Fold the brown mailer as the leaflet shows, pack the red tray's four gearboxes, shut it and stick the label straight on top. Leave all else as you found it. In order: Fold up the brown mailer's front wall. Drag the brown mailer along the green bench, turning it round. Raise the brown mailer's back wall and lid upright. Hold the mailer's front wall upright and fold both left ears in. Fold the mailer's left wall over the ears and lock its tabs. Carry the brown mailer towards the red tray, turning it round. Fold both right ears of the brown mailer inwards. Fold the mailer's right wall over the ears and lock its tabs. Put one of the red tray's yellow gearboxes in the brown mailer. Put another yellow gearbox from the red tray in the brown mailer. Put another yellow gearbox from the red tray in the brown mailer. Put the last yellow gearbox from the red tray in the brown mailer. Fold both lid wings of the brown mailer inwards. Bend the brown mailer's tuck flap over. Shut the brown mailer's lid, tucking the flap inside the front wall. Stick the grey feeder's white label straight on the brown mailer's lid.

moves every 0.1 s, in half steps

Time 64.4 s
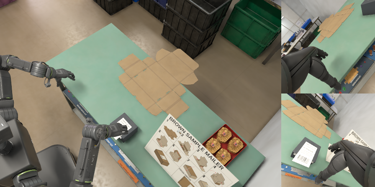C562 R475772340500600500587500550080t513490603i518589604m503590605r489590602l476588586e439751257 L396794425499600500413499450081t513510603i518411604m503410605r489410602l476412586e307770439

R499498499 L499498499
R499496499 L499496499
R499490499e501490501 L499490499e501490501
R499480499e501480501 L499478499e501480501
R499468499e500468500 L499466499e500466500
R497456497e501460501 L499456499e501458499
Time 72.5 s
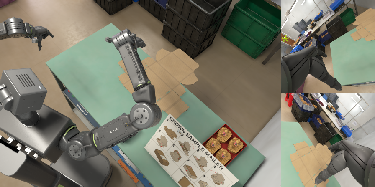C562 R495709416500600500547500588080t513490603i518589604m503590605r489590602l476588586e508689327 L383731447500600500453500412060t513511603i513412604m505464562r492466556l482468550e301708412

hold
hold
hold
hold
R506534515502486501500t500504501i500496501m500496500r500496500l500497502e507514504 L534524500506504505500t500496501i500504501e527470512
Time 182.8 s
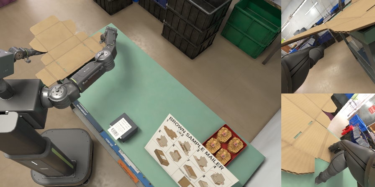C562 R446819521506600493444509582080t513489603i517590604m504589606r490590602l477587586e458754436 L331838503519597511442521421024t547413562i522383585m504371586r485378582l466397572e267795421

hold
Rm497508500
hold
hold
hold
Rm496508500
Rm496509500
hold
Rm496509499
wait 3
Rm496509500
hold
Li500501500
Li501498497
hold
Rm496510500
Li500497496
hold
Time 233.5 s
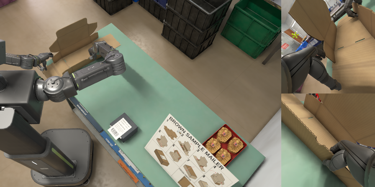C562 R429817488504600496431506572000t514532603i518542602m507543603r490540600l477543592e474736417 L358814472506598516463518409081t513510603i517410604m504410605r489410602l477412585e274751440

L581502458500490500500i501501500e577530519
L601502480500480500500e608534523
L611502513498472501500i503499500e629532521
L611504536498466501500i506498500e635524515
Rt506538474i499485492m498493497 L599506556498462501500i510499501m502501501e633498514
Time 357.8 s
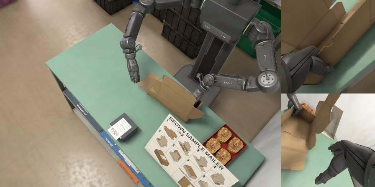C562 R500793438505599484531483406080t512489603i518588605m503590605r489590602l476588586e515737533 L590820411504600503578495563000t513467604i517457604m504459604r489461602l477460591e667739396

L506514506 B505493508
L505514504 B503495506
L508514505502502499500 B502497504
hold
hold
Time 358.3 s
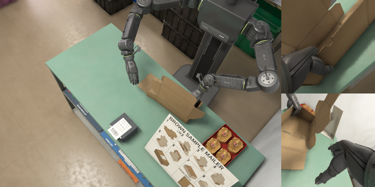C562 R499793435505599484532483407080t512489603i518588605m503590605r489590602l476588586e512737531 L589820410504600503578495563000t514466604i517457605m504459604r489461602l477460591e667739397

hold
L502500499500500500500
hold
hold
hold
hold
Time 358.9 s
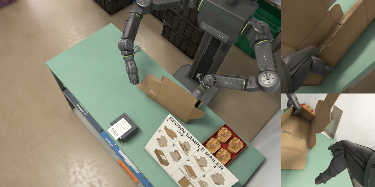C562 R499793435505599484532483407080t512489603i518588605m503590605r489590602l476588586e512737531 L589820410504600503578495562000t514466604i517456605m504458605r489461602l477460591e668739397

Re502510499
Re503528501
Re504544500
Re507554500
Re510554501
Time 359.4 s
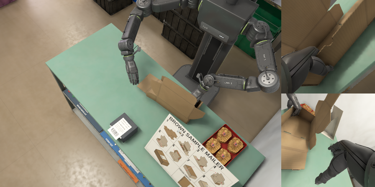C562 R499793435505599484533483407080t512489603i518588605m503590605r489590602l476588586e512743532 L589820410503600503578495562000t514466604i517456605m504458605r489461602l477460591e668739397

R503500501e511556495
Re514556496
Re516556492
hold
hold
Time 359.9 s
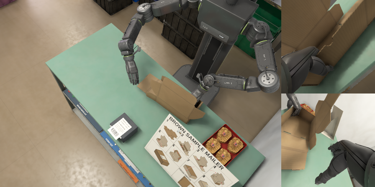C562 R499793435506599484532483407080t512489603i518588605m503590605r489590602l476588586e515754532 L589820410503600503578495562000t514466604i517456605m504458605r489461602l477460591e668739397

hold
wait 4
L503508501
L503514501
hold
Lr502506497
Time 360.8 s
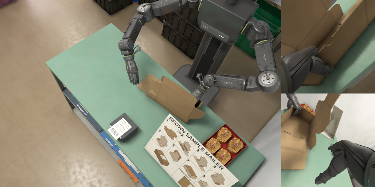C562 R499793435505599484532483407080t512489603i518588605m503590605r489590602l476588586e515754531 L589820410503600503578496562000t514466604i517456605m504459605r489461602l477460591e667739397

hold
R500500500
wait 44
Lm501513493r501505497
hold
hold
hold
hold
hold
hold
hold
hold
hold
hold
hold
hold
hold
hold
hold
hold
hold
hold
hold
Lt505460471m501513492r501504498
hold
R503500498
R524514482 L503516501
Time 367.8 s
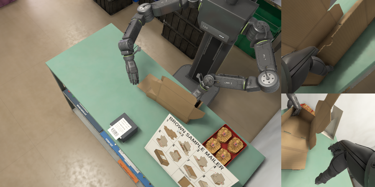C562 R499793435505599484532483407080t512489603i518588605m503590605r489590602l476588586e515754531 L589820410503600503578496562000t514466604i517456605m504459605r489461602l477460591e667739397

R554534462 L503518501
R578554444500498500500 L503520501t506459470m500512493r502506497
R586566437
R576582444
R560596453
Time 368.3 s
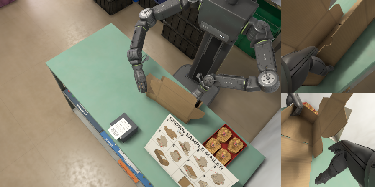C562 R513804425506599484533483407080t512489603i518588605m503590605r489590602l476588586e519760524 L589821410503600503578496562000t514466604i517457605m504459604r489462602l477460591e667739397

R537582477
R518548498
R509516525
R512504546
R527502559
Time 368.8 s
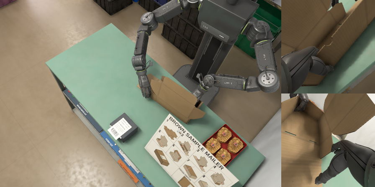C562 R518814426505599484533483407080t512489603i518588605m503590605r489590602l476588586e521766525 L589821410503600503578496562000t514466604i517457605m504459604r489462602l477460591e667739397

R548500562
R573500546499506498500i500502499
R595500524499514498500
R603502492502526499500i501502499
R601502466502532499500t501500501
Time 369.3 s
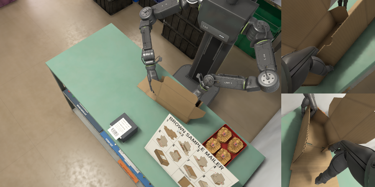C562 R534815434504599483526483405080t512489603i516587605m503590605r489590602l476588586e520767536 L589821410503600503578496562000t514466604i517457605m504459604r489462602l477460591e667739397

R588500441502540499500
R569498425499544498500i502505498
R545498428497538499500t500501500m501500500
R522498441498526501500i500503499
R506500464498514501500
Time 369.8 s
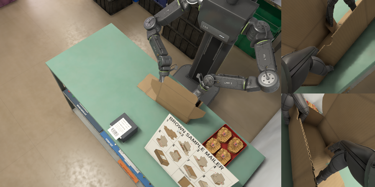C562 R547815421500598483499483402080t513489603i518588605m503589605r489589602l476588586e528776524 L589821410503600503578496562000t514466604i517457605m504459604r489462602l477460591e667739397

R500500481
Ri500501500
hold
R498480513500494500500l500502499
R494454532502486499500
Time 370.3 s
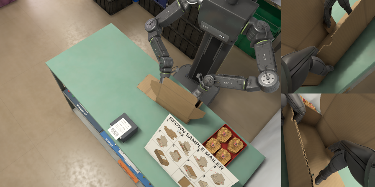C562 R547814419499598482496482402080t513489603i518589604m504590605r489590602l476587587e529776522 L589821410503600503578496562000t514466604i517457605m504459604r489462602l477460591e667739397

R485438544500480500500l500502499
R477440547500478500500
R472446543500478500500l500499500
R470450540502478499500l500499500
R477462528502482499500
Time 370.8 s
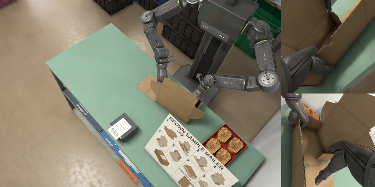C562 R543802428502598482512482402080t513489603i518589604m504590605r489590602l476587586e521767531 L589821410503600503578496562000t514466604i517457605m504459604r489462602l477460591e667739397

R487478517l500499501
hold
hold
Rl500501499
hold
